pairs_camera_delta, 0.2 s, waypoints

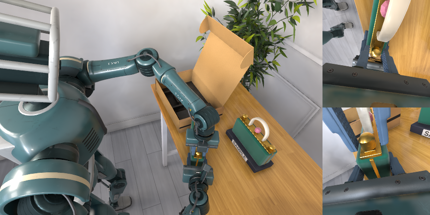R 149 209 789, 12 -48 87, 99 7 -10, 52. L 147 175 730, 3 68 73, 99 7 -10, 31. Base. Camera 777, -2 -68 -73

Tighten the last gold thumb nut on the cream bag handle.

R: position x=-1 y=+2 z=+2 rotation rx=+0.2 ry=+0.0 rz=+0.0 grip=-10 | L: position x=+0 y=+0 z=+0 rotation rx=-0.5 ry=-14.3 rz=-15.4 | base forward=+0 left=+0 turn_left=+0.0
